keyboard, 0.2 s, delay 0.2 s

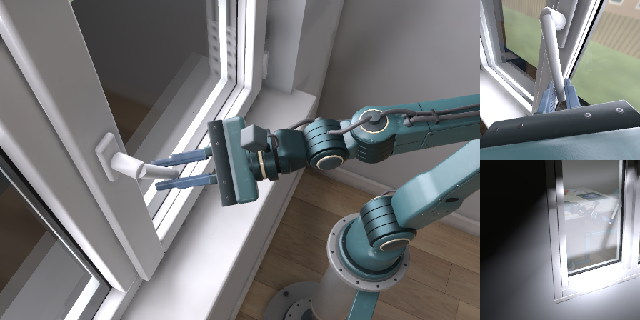R -98 542 307, -98 18 -11, -18 -48 86, 18. Camera 1870, 1 85 52, 100 -1 0

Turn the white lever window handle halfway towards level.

> d4 r10 w8 i7 l2 x17
